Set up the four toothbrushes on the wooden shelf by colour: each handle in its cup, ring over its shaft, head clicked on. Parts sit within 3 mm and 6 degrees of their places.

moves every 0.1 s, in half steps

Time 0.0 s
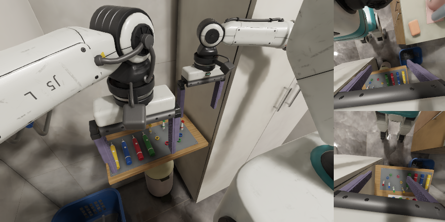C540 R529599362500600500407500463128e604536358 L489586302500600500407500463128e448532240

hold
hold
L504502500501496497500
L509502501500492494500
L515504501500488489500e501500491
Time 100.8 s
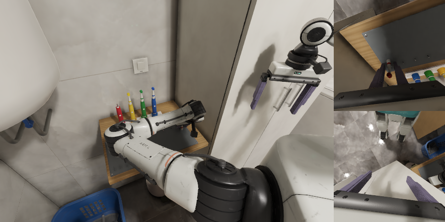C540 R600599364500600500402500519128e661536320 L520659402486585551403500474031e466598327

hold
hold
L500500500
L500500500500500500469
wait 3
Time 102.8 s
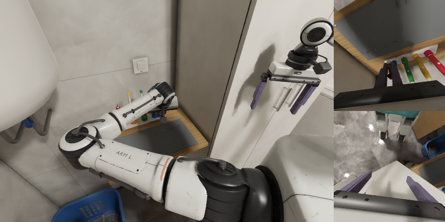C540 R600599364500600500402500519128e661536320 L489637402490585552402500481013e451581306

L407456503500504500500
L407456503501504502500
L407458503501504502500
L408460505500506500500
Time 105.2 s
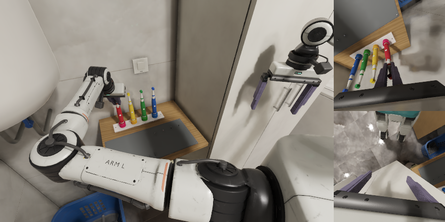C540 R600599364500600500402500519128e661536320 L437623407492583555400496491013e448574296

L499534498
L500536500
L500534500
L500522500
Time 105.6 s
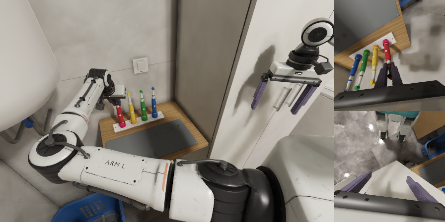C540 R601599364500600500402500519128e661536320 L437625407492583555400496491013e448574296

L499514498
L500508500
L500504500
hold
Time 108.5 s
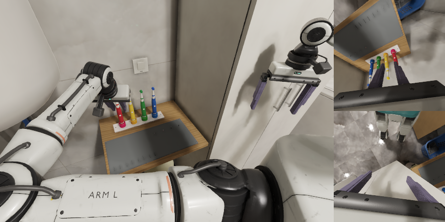C540 R600599364500600500402500519128e661536320 L450610380492585553400495492034e449562270

hold
hold
hold
hold
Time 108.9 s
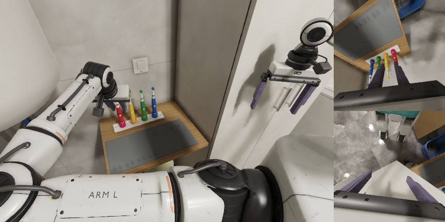C540 R600599364500600500402500519128e661536320 L450610380492585553400495492034e449562270

done
